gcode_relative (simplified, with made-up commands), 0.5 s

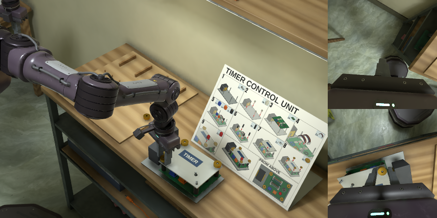R 248 -574 86, 0 0 -100, 49 87 0, 32. L 554 248 135, 0 0 -100, 0 -100 0, 0. Base. Camera -771 -1091 1307, 67 34 -66, 45 -89 0

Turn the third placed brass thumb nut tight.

T1 G91 G1 X0.4 Y0.0 Z0.0 A0.1 B0.2 C-27.8 S0.0
T2 G91 G1 X0.0 Y0.0 Z0.0 A0.0 B0.0 C0.0 S0.1
